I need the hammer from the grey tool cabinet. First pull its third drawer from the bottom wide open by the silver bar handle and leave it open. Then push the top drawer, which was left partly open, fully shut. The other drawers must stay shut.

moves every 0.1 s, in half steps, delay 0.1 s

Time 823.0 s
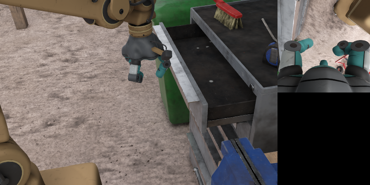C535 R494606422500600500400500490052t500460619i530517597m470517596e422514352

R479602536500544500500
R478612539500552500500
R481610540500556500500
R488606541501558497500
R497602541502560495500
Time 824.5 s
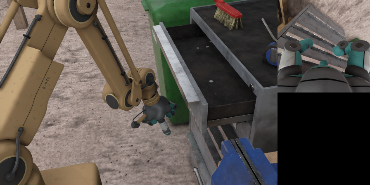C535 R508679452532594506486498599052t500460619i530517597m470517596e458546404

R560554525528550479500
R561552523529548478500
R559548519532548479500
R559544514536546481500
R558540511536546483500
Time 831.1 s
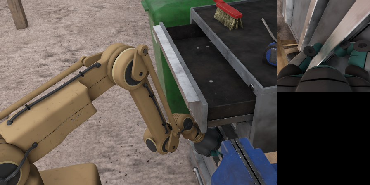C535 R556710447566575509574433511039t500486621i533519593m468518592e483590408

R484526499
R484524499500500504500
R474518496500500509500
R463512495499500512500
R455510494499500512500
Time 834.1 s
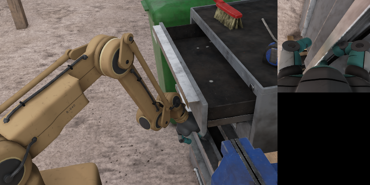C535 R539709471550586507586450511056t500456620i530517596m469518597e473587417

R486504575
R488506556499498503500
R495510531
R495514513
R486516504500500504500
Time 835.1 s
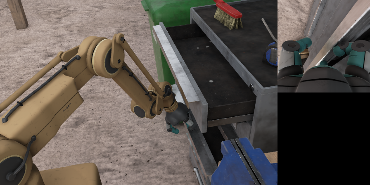C535 R527709483543590507589456512057t500456620i531518596m468519597e466589422

R410514491497500517500
R410514491497500517500
R408514492497500517500
R410514491497500517500
R410514491499500516500
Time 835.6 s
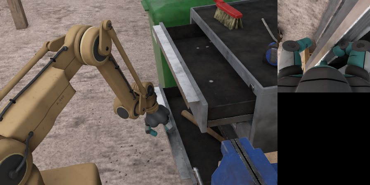C535 R504708480533594505594467513057t500456620i531518596m467519597e459582425

R410516491499500516500
R408514492497500517500
R410514491497500517500
R410514491498500519500
R410514491498500519500
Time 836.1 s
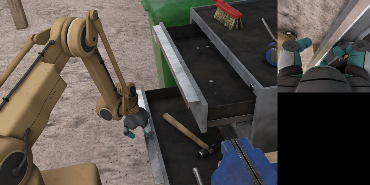C535 R481708477522598503597478513058t500456620i531518595m467519596e450576427

R413516492499500516500
R415516493498500514500
R429516493499498512500
R440516494
R457518498
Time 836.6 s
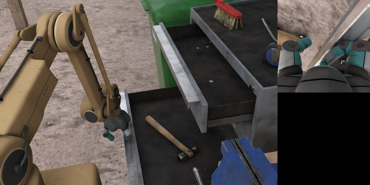C535 R461707474513599502598487514058t500456620i531518595m467519596e442573429

R469518499
R483518501
hold
hold
R497494503499500503500t500514503i500500501
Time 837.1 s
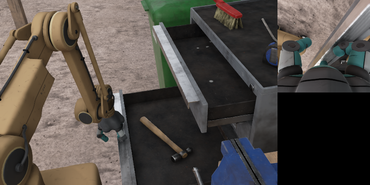C535 R456707474513599502598487514058t500456620i531518595m467519596e438572430

R499468503t500528502m503498500
R503430501501500497500t500540494
R508402498503500492500t500529493m501500500
R515394500501500488500
R523394503502500486500
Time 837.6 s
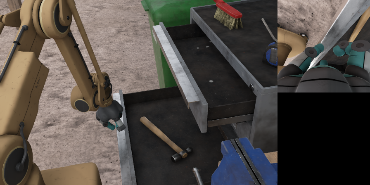C535 R457692474516599502598484513031t500492618i531518596m470517596e436561425

R530396504502498481500t500503498
R537398503503498479500t500503498
R542400505503500479500
R545400506503500477500t500503499
R549402506504500476500
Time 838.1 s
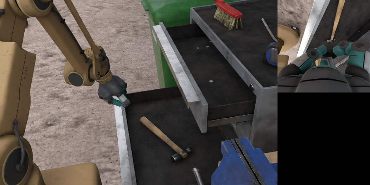C535 R466664476532595504594468513028t500497615i531518596m470517596e433541411

R552404507504500474500t500501500
R558406506504500474500t500499501
R562412507504500474500
R572424509504500474500
R582438511504500474500
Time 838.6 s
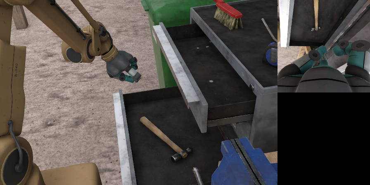C535 R482640477551586507585448512028t500497615i531518596m470517596e431530398

R589464512504500476500
R589484512502500481500
R575496510501500488500
R561498507
R552500507
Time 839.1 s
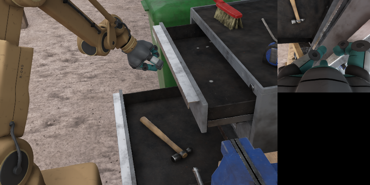C535 R503634481563577508576436510028t500497615i531518596m470517596e437532398

R552500507
R559500508
R570500508
R575500510
R574500508
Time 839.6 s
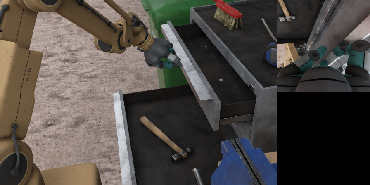C535 R518633483564576509576436511028t500497615i530517596m470517596e443535400

R574500508
R572500509
R565500508
R556500507m499501500
R545498506
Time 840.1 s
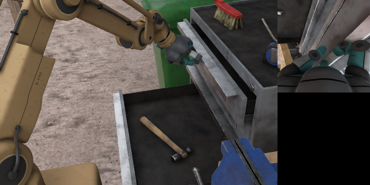C535 R536634485564576508576436511028t500497615i530518596m470517596e451541403

R537500505
R529500502
R521500502
R510498502
R503498501m501500500
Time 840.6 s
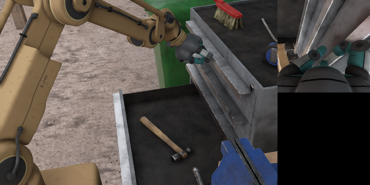C535 R544634486564577509576436510029t500497615i530518596m469518596e456545404

hold
hold
R483494497
R464488494
R441480492
R427478490
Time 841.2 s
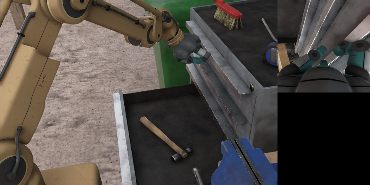C535 R541632486564576509576435510028t500497615i531518596m469518596e454543403

R420476488
R420474488
R425476490
R432478492
R447484494
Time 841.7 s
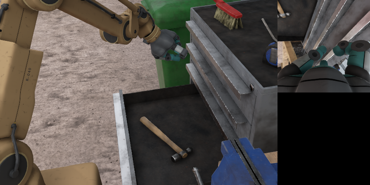C535 R521626483564576509576435510028t500497615i531518596m470518596e443533397

R464490494
R483494497
hold
R500500500
hold
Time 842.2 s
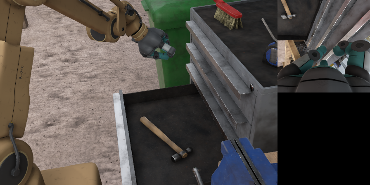C535 R512623482564576509576435510028t500497615i531518596m470518596e439530395

hold
Rt500489506i502501508m497501508
Rt500466512i513508521m487508521
Rt500443510i529517524m471517524
Rt500438501i535520516m466520516
Rt500451493i526515506
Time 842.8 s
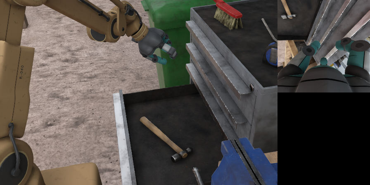C535 R512624482564576509576436510064t500469627i541524615m459524615e439530395

hold
Ri506503498m493504498
hold
hold
hold
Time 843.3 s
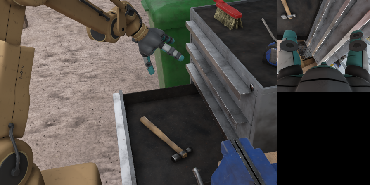C535 R512624482564576509576436510133t500420620i568539620m431540620e439530395

hold
hold
hold
hold
hold
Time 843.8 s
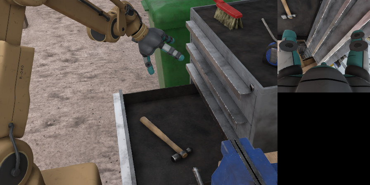C535 R512624482564576509576436510133t500420620i569540620m430540619e439530395

hold
hold
hold
hold
hold
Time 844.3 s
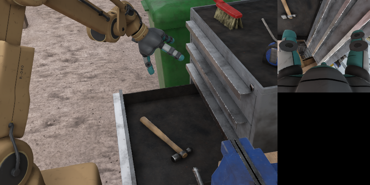C535 R512624482564576509576436510133t500420620i569540620m430540619e439530395

done
